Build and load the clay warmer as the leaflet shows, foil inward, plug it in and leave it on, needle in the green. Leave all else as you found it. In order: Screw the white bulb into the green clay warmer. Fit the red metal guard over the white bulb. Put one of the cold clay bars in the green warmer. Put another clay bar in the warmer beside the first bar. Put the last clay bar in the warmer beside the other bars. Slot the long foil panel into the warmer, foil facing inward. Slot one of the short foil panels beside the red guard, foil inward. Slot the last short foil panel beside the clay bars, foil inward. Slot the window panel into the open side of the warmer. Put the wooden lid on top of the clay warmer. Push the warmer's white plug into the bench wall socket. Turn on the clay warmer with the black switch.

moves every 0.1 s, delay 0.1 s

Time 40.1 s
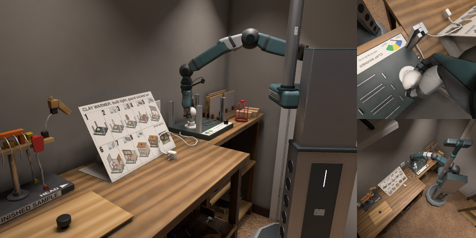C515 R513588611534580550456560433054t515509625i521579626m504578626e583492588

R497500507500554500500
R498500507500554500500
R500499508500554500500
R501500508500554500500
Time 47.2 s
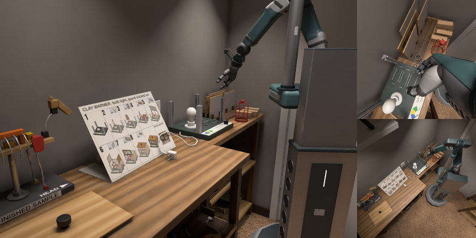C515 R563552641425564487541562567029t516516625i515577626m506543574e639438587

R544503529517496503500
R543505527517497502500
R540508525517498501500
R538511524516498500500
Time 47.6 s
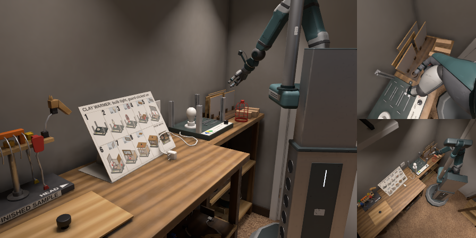C515 R580554652423563498535544583029t516516625i515577626m506543574e644437589

R534514522515499498500
R531516520514499498500
R528518517512500498500
R526519515511500497500
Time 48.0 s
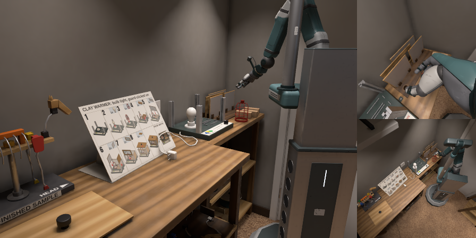C515 R593560661425565510534526590029t516516625i515577626m506543574e643441598

R525519515511500497500
R524519515511501497500
R524520514511501497500
R522519513510501496500
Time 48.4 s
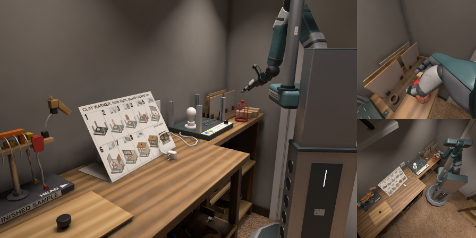C515 R602569667428566521535509593029t516516625i515577626m506543574e641448611

R518515510508501496500
R512510507505501498500
R507504504503501499500
hold
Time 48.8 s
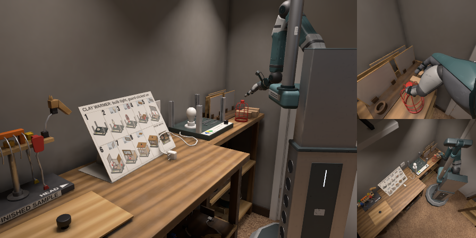C515 R608573670430567527536500593029t516516625i515577626m506543574e640453619

hold
R500500500
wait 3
R499507500t500504499i500496499
R497514501500499500500t500514498i501487498m500500498
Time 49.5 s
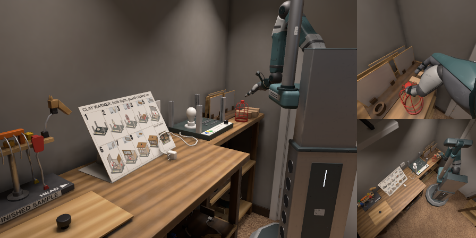C515 R608573670430567527537500593029t516516625i515577625m506543574e640454620

R494518502t500506499i500494499m500500499
R492518502500498500500t501516497i502486497m500500497
R490516503t499495501i499505501m500500501
R490513503500498500500
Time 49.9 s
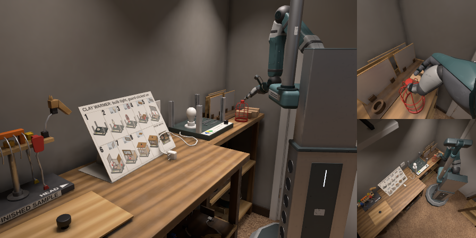C515 R605581671430567526535500594010t516529623i517565623m506543572e636461626

R492509503t499490502
R495506502500499500500
hold
R499501500
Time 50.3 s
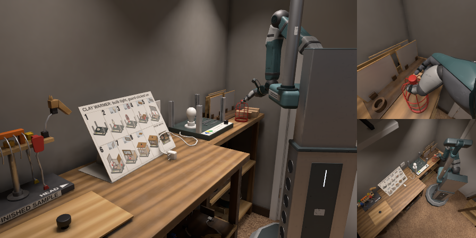C515 R602584672429567524533500594023t515520625i515573625m506543574e634464628

hold
hold
Rt500507500i500496500
hold
Rt500507500i500496500
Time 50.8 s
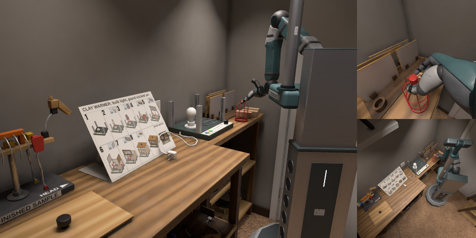C515 R602584672429567524533500594018t515524625i515571625m506543574e634464628

Rt500506500i500496500
Rt500505500i500496500
Rt500505500i500496500
Rt500505499i500496500
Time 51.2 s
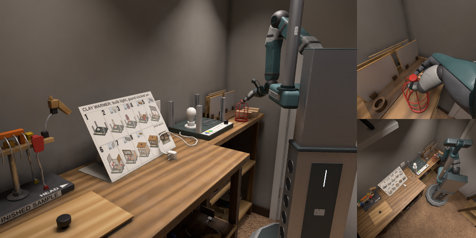C515 R602584672429567524533500594010t515530625i515567625m506543574e634464628

Rt500501499i499500500
Rt501512496i502489497m500500499
Rt502523492i503478492m500500497
R500498500t503530488i505471488
